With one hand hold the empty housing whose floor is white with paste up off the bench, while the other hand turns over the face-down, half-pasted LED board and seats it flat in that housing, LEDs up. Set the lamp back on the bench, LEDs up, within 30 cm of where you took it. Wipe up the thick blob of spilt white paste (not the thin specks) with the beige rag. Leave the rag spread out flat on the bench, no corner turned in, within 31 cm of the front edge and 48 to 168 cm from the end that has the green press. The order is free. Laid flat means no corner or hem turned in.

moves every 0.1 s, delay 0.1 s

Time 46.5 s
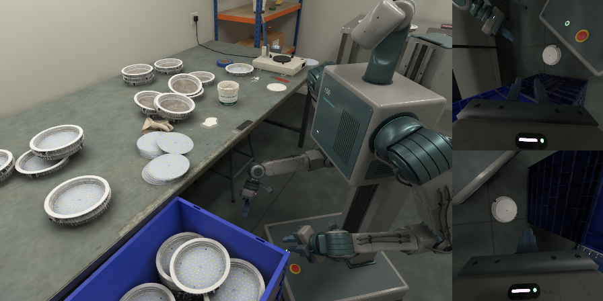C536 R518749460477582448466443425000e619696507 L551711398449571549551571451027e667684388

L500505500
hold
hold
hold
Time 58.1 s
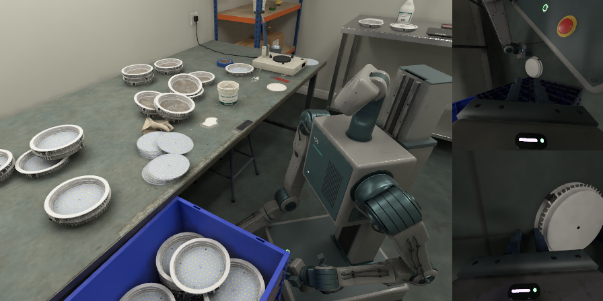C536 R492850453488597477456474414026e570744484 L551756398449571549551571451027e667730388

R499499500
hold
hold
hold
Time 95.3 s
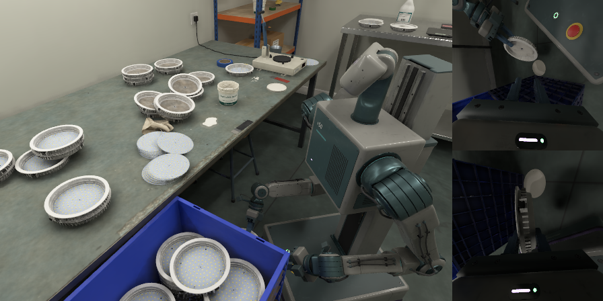C536 R523769451477582448534557575031e625723494 L551738398449571549551571451027e666713388

R500471500e501472501 L500472500e500472500
R500470500e501472501 L500471500e500472500
R500471500e501472501 L500471500e500472500
R500470500e501472501 L500471500e500472500
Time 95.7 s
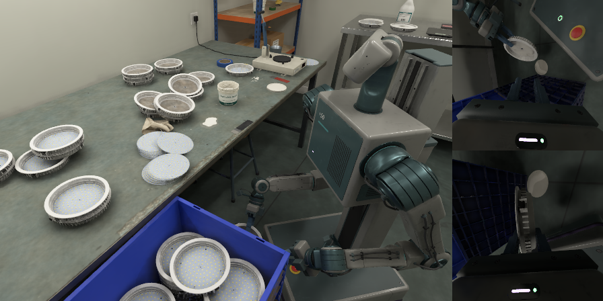C536 R523760451477582448534557575031e625714494 L551729398449571549551571451027e666704387

R500471500e501472501 L500471500e500472500
R500471500e501472501 L501472500e500472500
R500472500e501472501 L501472500e501472500
R500472500e501472501 L501473500e501472500
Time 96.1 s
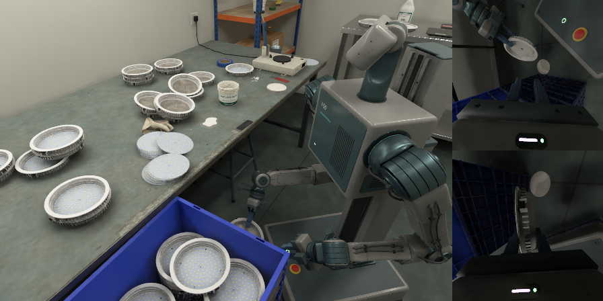C536 R523750451477582448534557575031e625703494 L551719398449571549551571451027e666693387

R501471500e501472501 L500471500e500472500
R501470500e501472501 L500471500e500472500
R501470500e501472501 L500471500e500472501
R500471500e500472501 L500472500e500472501
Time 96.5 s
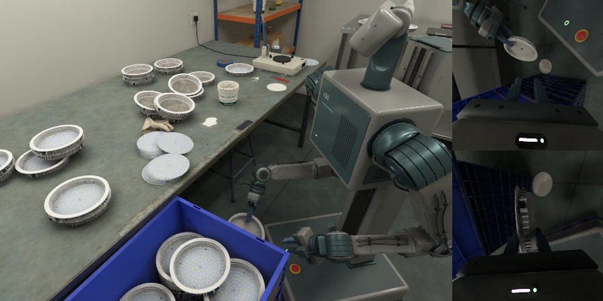C536 R523743451477582448534557575031e625697494 L551711398449571549551571451027e666687387

R500472500e500472501 L500472500e500472501
R500471500e500472501 L500471500e500472500
R500471501e500472501 L500471500e500472500
R500471501e500472501 L500471500e500472500
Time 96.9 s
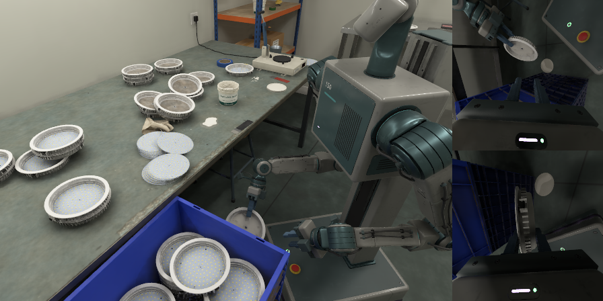C536 R523734450477582448534557575031e625688494 L551702398449571549551571451027e666678388

R500470500e500472501 L500471500e500472500
R500471500e500472500 L501472500e500471500
R500470500e500472500 L501471500e500471500
R500470500e501472500 L501471500e500471501
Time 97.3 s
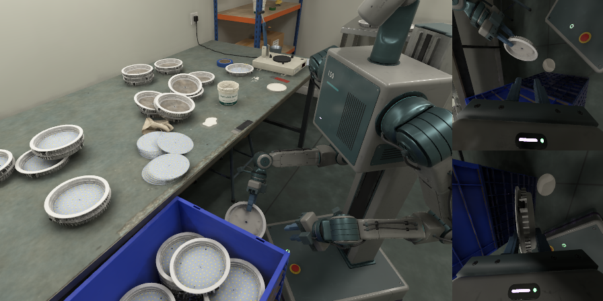C536 R523725451477582448534557575031e625679494 L551693398449571549551571451027e666669387

R500470500e501472500 L500471500e500472501
R500471500e501472500 L500471500e500472501
R501472500e501472501 L500472500e500472500
R501471500e501472501 L500471500e500472500
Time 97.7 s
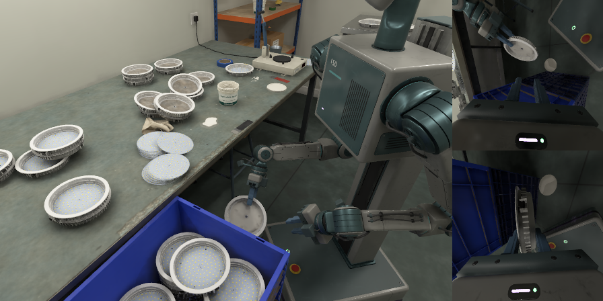C536 R523716451477582448534557575031e625670494 L551684398449571549551571451027e666660387

R501471500e501472501 L500472500e500472500
R500470500e500472501 L500471500e500472500
R500470500e500472501 L500471500e500472501
R500471500e500472501 L501471500e500472501
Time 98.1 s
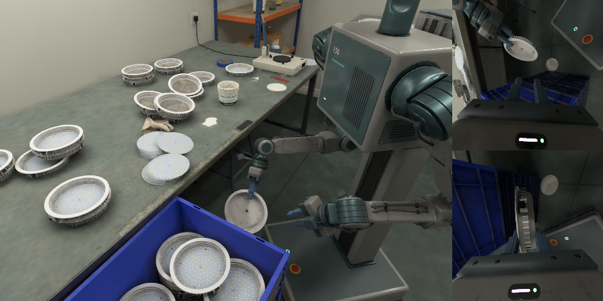C536 R523707451477582448534557575031e625661494 L551676398449571549551571451027e666651387

R500471500e500472501 L501472500e500472501
R500473500e500472501 L501474501e501472500
R500476500e500472501 L500477500e501471500
R500480500e500475501 L500481500e501475500
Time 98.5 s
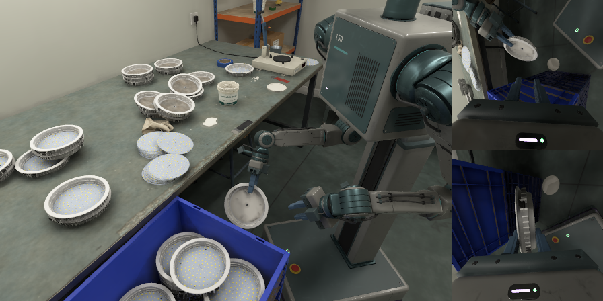C536 R523697451477582448534557575031e625650494 L551666398449571549551571451027e666640388

R500485500e500482501 L500485500e501481500
R501490501e501489501 L501490500e500489500
hold
hold
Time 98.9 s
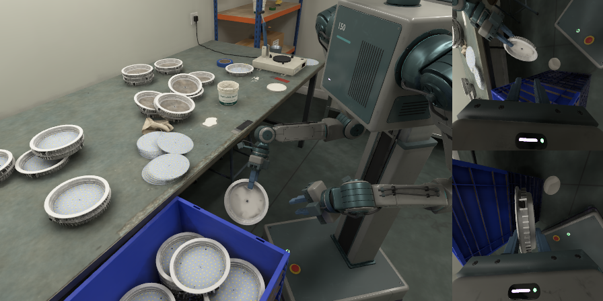C536 R523693450477582448534557575031e625645494 L551662398449571549551571451027e667635387

R500497500
L500498500
hold
hold
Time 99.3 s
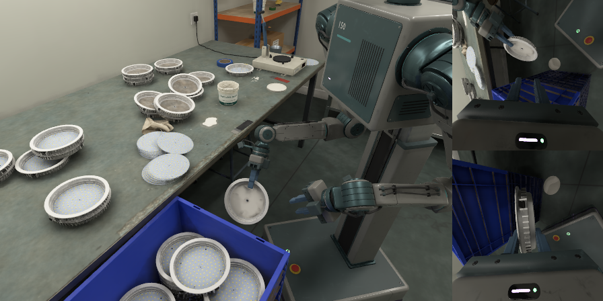C536 R523693451477582448534557575031e625645494 L551661398449571549551571451027e667635387

hold
R501496500 L500496500
R501491500e501492500 L500491500e500492501
R501484500e501485500 L500484500e500485501
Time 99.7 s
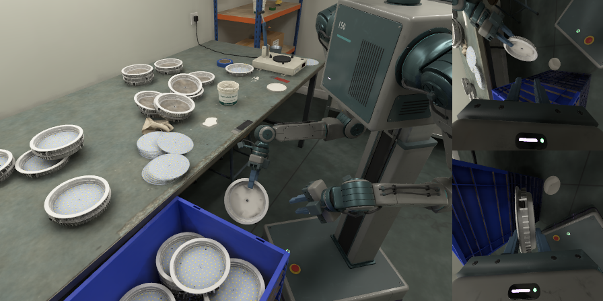C536 R523692451477582448534557575031e625645494 L551661398449571549551571451027e667635387

R500476500e500477501 L501477500e500477501
R500470500e500474500 L501471500e500474500
R500466500e500472500 L501467500e499473500
R500465500e500472500 L500466500e499472500
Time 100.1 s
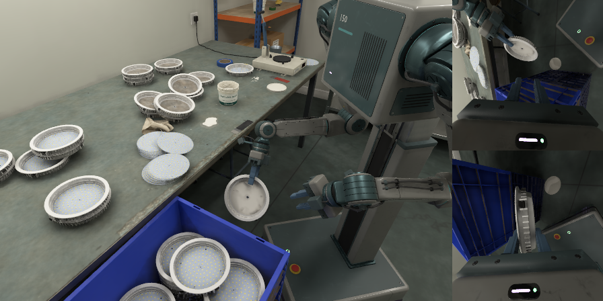C536 R523687451477582448534557575031e625639494 L551655398449571549551571451027e667629388

R500467500e500471500 L500468500e499472500
R500469500e500471501 L500470500e500471501
R500470500e501471501 L500470501e500471501
R500470500e501471501 L501470501e500471501
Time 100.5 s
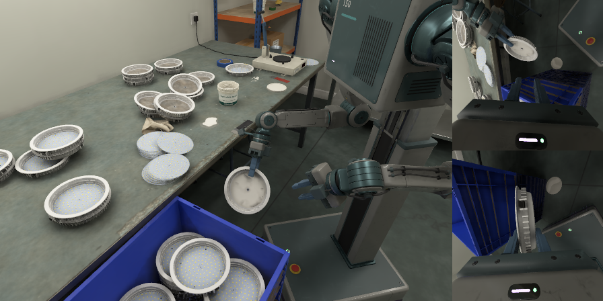C536 R523676451477582448534557575031e625630494 L551645398449571549551571451027e666620387

R500470501e501471501 L501470500e500471500
R501470501e501471501 L501471500e500471500
R501470500e501471501 L500472500e500471499
R501470500e501471500 L500471500e500471500
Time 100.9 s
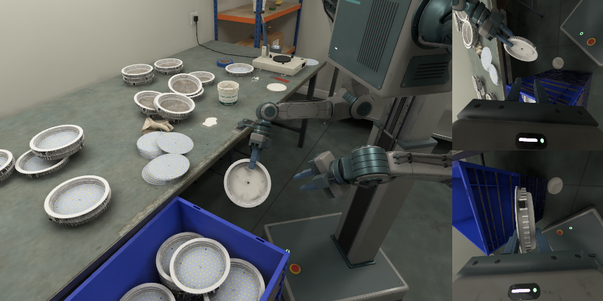C536 R523667451477582448534557575031e625621494 L551636398449571549551571451027e666611388

R500471500e500471500 L500471500e500471500
R500470500e500471500 L500470500e500471500
R500470500e500471501 L501470500e500471500
R500472500e500471501 L501473500e501471500
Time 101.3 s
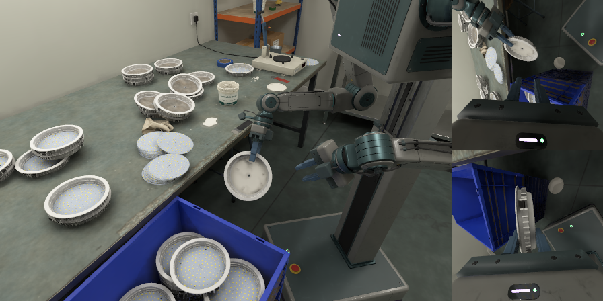C536 R523657451477582448534557575031e625610494 L551625398449571549551571451027e666600388

R500477500e500473501 L501478500e501472500
R501485500e500481501 L500486500e501480500
hold
hold
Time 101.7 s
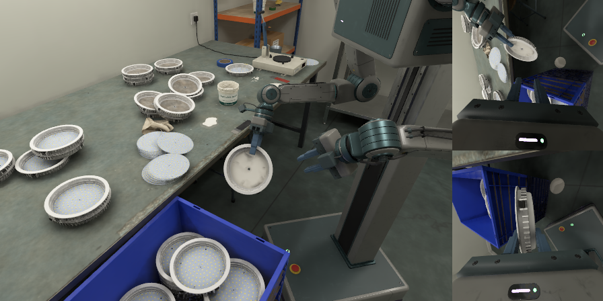C536 R523651450477582448534557575031e625603494 L551619398449571549551571451027e667593388

hold
R500497501
R499495502499502501500
R498491504499505501500
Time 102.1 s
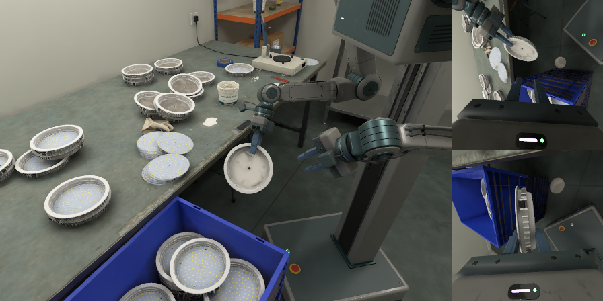C536 R523650451477582448534557575031e625602494 L551619398449571549551571451027e667592387

R496484506498510502500
R493477509497514503500
R491470512496519504500
R489465515495522504500
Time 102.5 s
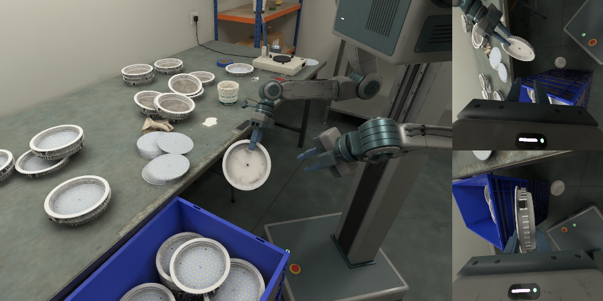C536 R521646453470581449540559570031e628601496 L551619398449571549551571451027e667592387

R489463517495524504500
R489463519495525504500
R490466521495525504500
R492471524496525504500
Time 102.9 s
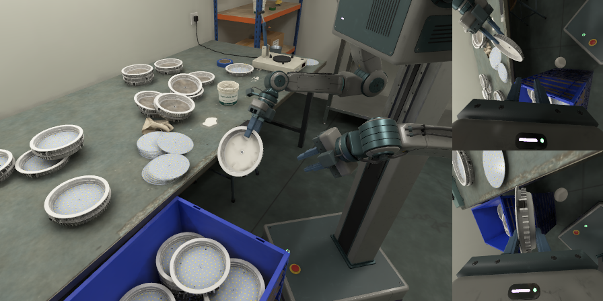C536 R518636457456577454553564556031e631600497 L551619398449571549551571451027e667592387

R494478528497525504500
R497485532498526504500
R499490535498526504500
R501493537499526504500
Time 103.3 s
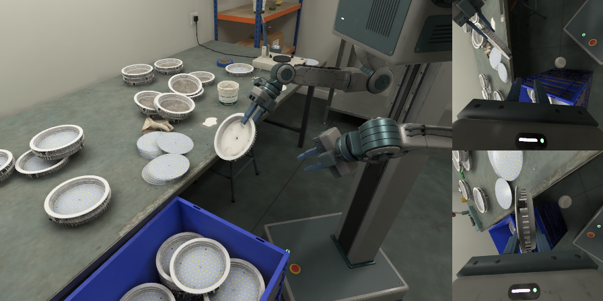C536 R515629466441574466563568537031e636597498 L551619398449571549551571451027e667592387

R501494539499526504500
R502495539500526504500
R502495539500526504500
R502496539500525503500
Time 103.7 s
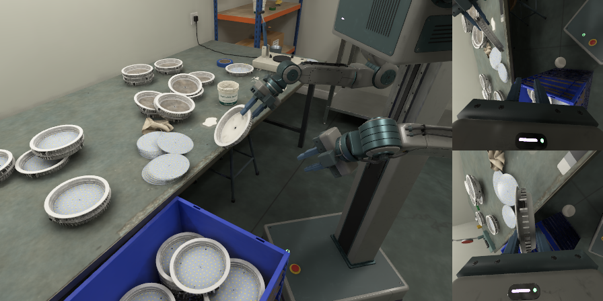C536 R515627478431571484569571517031e642594502 L551619398449571549551571451027e667592387

R503496539499525503500
R504497540499525504500
R507499540500524505500
R511502540501521506500
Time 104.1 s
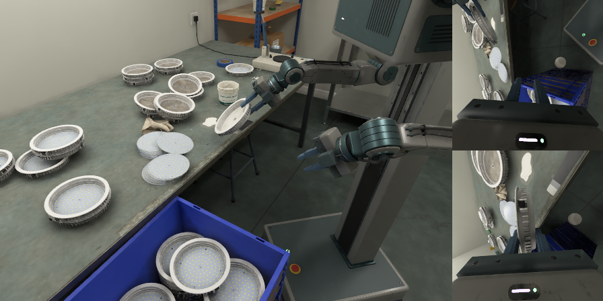C536 R516626490427569503568573497031e645592505 L551619398449571549551571451027e667592387

R518507540503518508500
R523511541504514509500 L501499500
R528515542505512511500
R531517542505510512500
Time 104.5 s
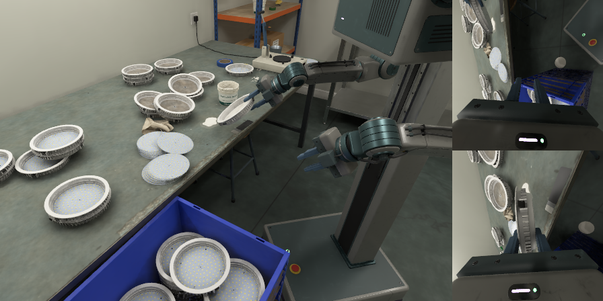C536 R521628505424561522559579483031e652585514 L551619398449571549551571451027e667592388

R533519541506509512500
R534519540506508512500
R534519540506508512500
R534519540506508512500
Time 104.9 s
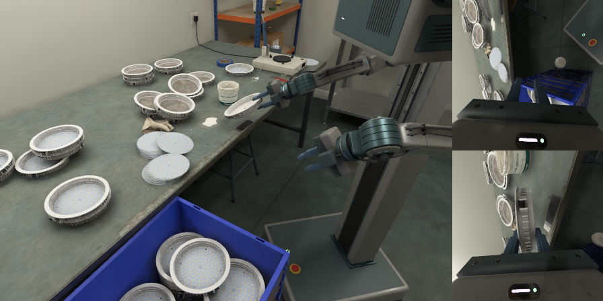C536 R530633517420551532548586483031e657578521 L551619398449571549551571451027e667592388

R534519541506508512500
R535519541506508512500
R534518541506508512500
R534518540506508512500
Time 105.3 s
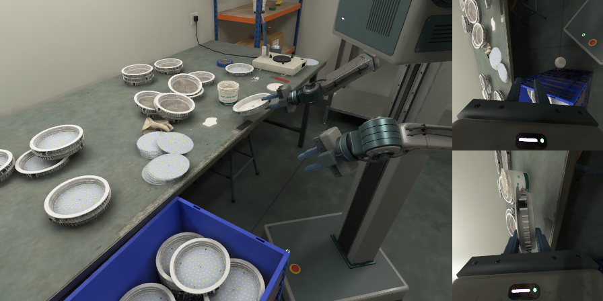C536 R540640530417538542534593485031e660572527 L551619398449571549551571451027e667592388

R532517539506507512500
R529517538506507512500
R522517535506506512500
R516518531505505511500
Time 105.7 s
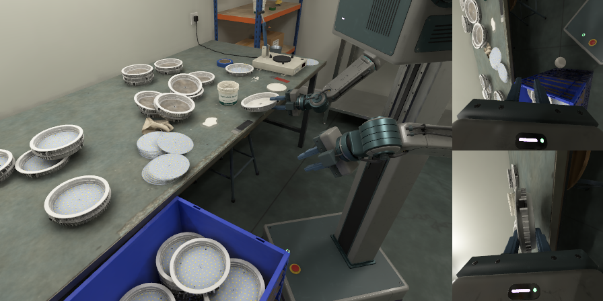C536 R551647545417522551519598489031e659571532 L551619398449571549551571451027e667592388

R508518527506503510500
R502518524506502509500
R498517522506501509500
R497516519505500508500
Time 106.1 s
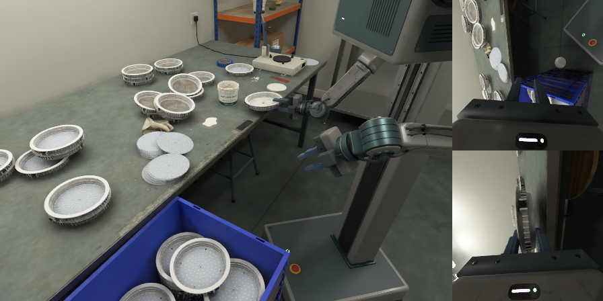C536 R554653554417509555507600495031e653577532 L551619398449571549551571451027e667592388

R497515515504500506500
R498514510503500504500
R499512506
R500510502
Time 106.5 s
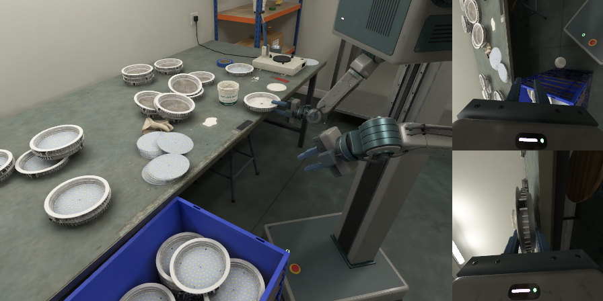C536 R553657559417502555501600498031e649581532 L551619398449571549551571451027e667592388

R500507500501500501500
hold
R500502500
hold
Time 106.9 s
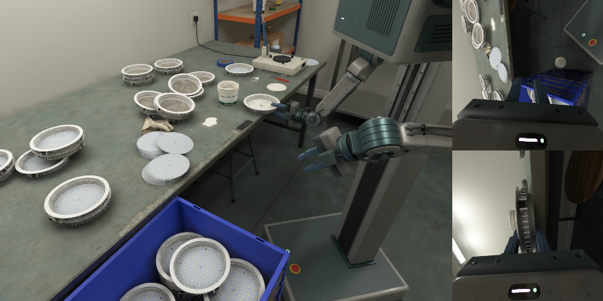C536 R553660559417500555500600500031e646583531 L551619398449571549551571451027e667592388

hold
hold
R500501500500500500514
hold
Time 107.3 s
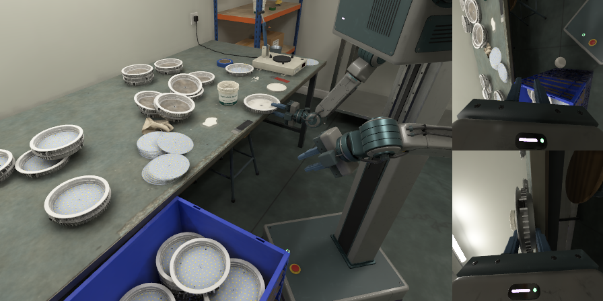C536 R553660559417499555499600500031e646583531 L551619398449571549551571451027e667592388

hold
R499500500
hold
hold
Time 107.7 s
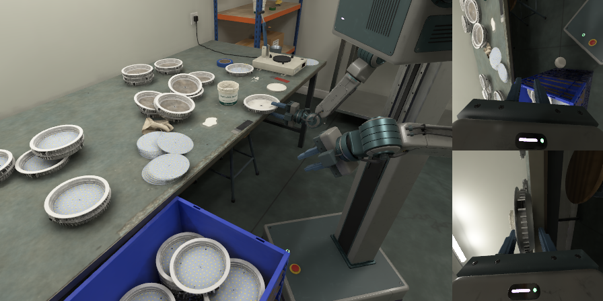C536 R553661559417499555499600500045e646584531 L551619398449571549551571451027e667592388

hold
hold
R500499499
R503499497
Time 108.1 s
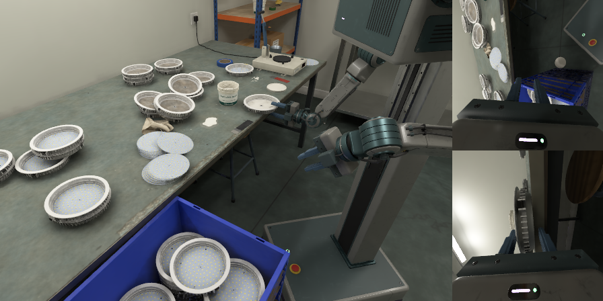C536 R553661559417499555499600500045e646584531 L551619398449571549551571451027e667592388

R508499494
R515499489
R521499485
R525499482
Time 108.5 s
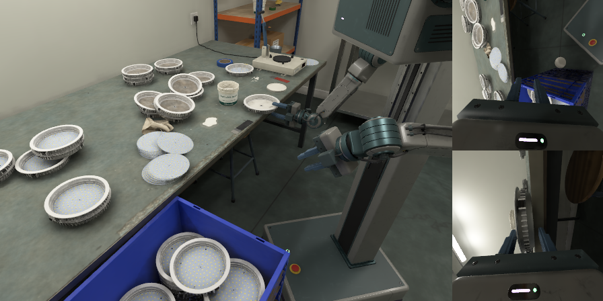C536 R555661558417499555499600500045e647583530 L551619398449571549551571451027e667592388

R526499481
R522499484
R517499488
R510499493
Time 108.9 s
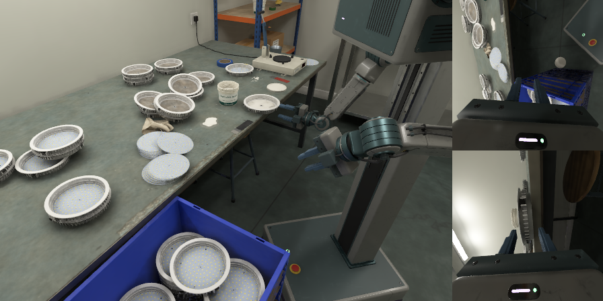C536 R563661553417499555499600500045e652581525 L551619398449571549551571451027e667592388

hold
hold
hold
R501493499500500500490
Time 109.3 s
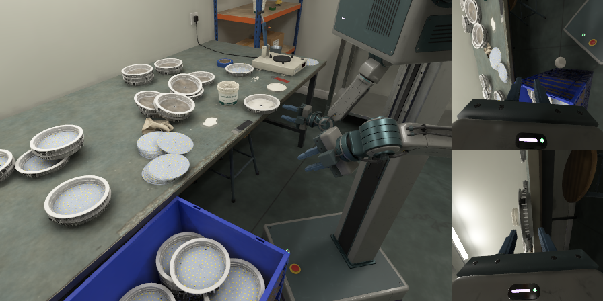C536 R566661551417499555499600500045e653581524 L551619398449571549551571451027e667592388

R502485498
R503474496499501500500
R504467494497503500500
R502469492494507502500
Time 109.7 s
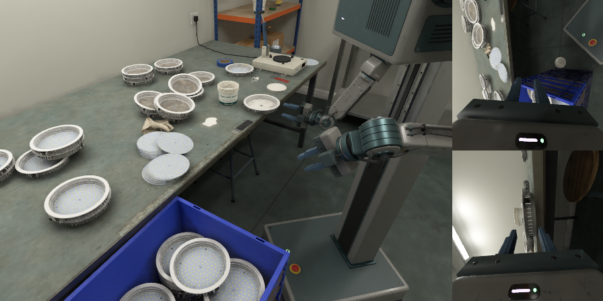C536 R566657551417500556499600500045e655578525 L551619398449571549551571451027e667592388

R499476489491510504500
R495486487489514505500
R492494486486516506500
R490499485485518506500
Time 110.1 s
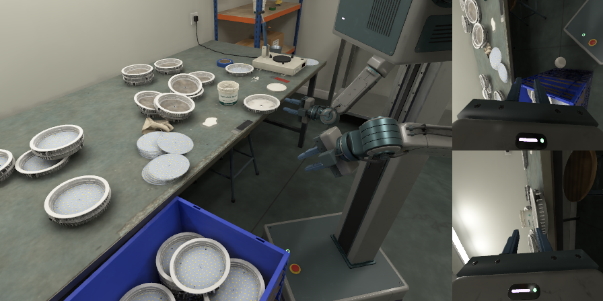C536 R566649548422502563496600491035e661574522 L551619398449571549551571451027e667592388

R490501485483518507500
R490502484483518507500
R490503483482517506500
R489503482482516506500
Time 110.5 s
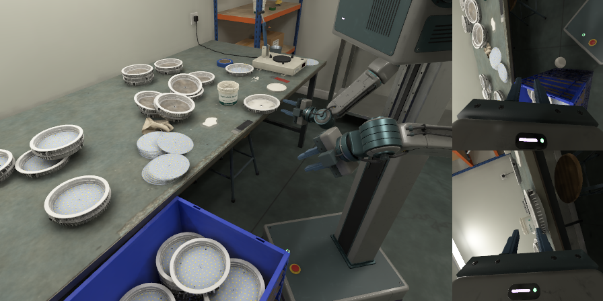C536 R564649543436510576486596476035e660578513 L551619398449571549551571451027e667592388

R489503482481516506500
R488503481480515506500
R488503480480515505500
R488504478479514505500
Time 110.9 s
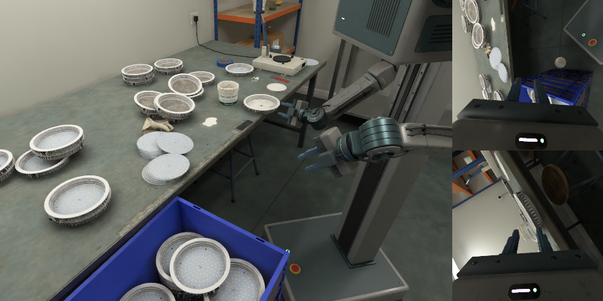C536 R560650537449523583474588460035e658581504 L551619398449571549551571451027e667592388

R487504477479513505500
R487504476478512505500
R485504476478511505500
R485504475477510504500
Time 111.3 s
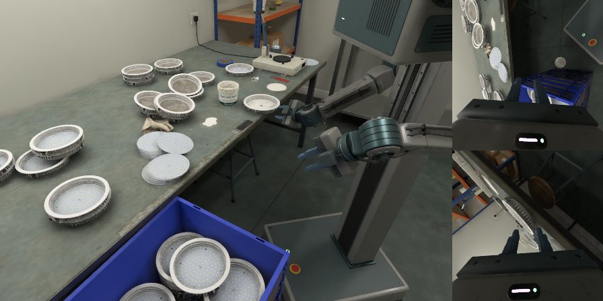C536 R556652529461542582462573444035e655585496 L551619398449571549551571451027e667592388

R484504474477509504500
R483504472476508504500
R482504470476507504500
R481504469475506503500
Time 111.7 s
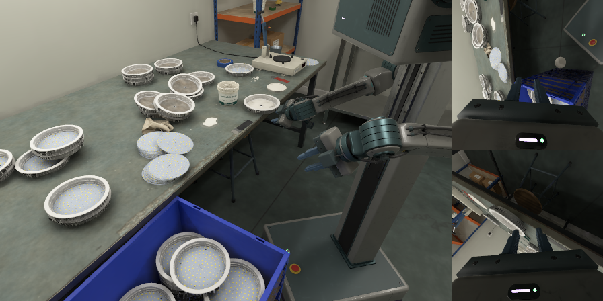C536 R552653521467559574454558433035e653586493 L551619398449571549551571451027e667592388

R480504468475504503500
R479503467474503503500
R480503466474501502500
R479503465474499502500
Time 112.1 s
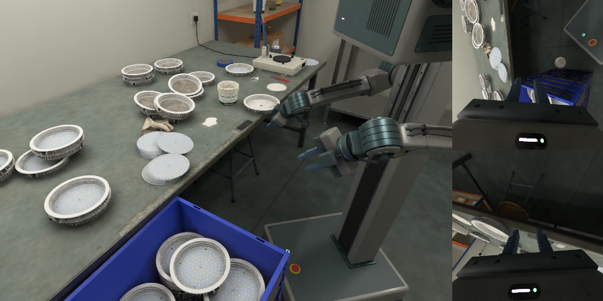C536 R545655510468578554448533422035e649589491 L551619398449571549551571451027e667592388

R478503464475498502500
R477503463475496501500
R477502462475495501500
R477501461475494500500
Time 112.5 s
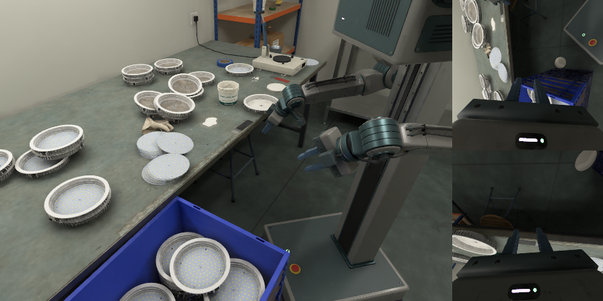C536 R539656500467588534449513415035e646592493 L551619398449571549551571451027e667592388

R477501461475493500500
R477501460475493500500
R478501460475492499500
R478500460475492499500
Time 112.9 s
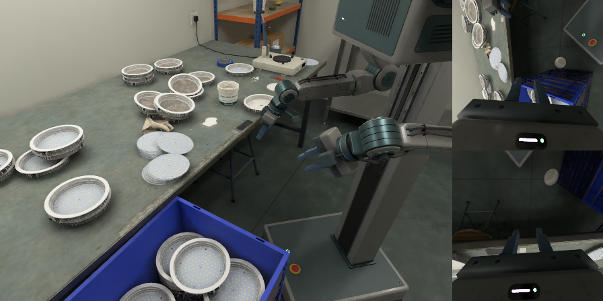C536 R532657487465594506455489412035e640595498 L551619398449571549551571451027e667592388

R478500461475491498500
R478499461475492497500
R478499462475492497500
R480499463476493496500
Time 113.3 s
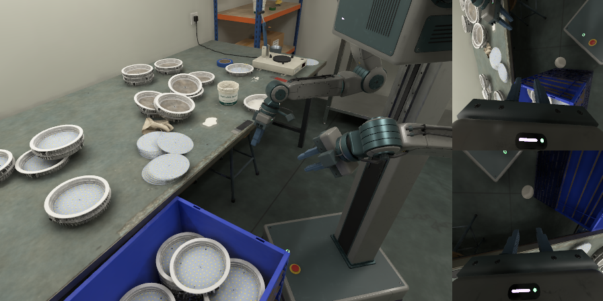C536 R525657474468592478462466414035e631599503 L551619398449571549551571451027e667592388

R481499465478493497500
R485498472482494497500
R489498479486496498500
R494498489
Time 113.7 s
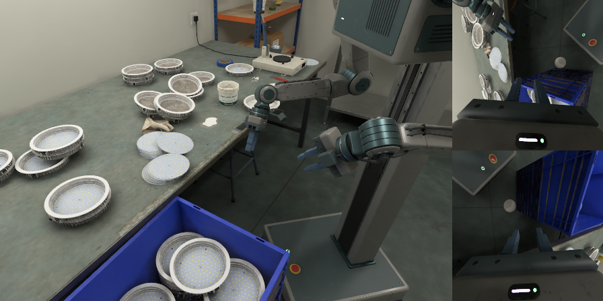C536 R519656463474585454466448422035e622603506 L551619398449571549551571451027e667592388

hold
hold
hold
hold
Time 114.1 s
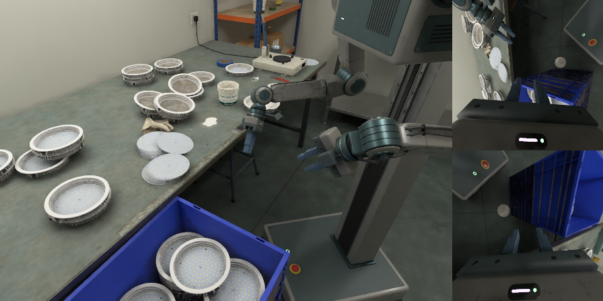C536 R517656460476582448467443425035e619604507 L551619398449571549551571451027e667592388

hold
R501500499
hold
hold
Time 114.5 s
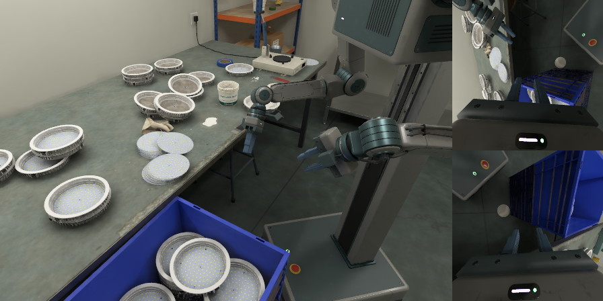C536 R517656460476582448467443425035e619604507 L551619398449571549551571451027e667592388

R501500500
hold
hold
R500500500 L500500500
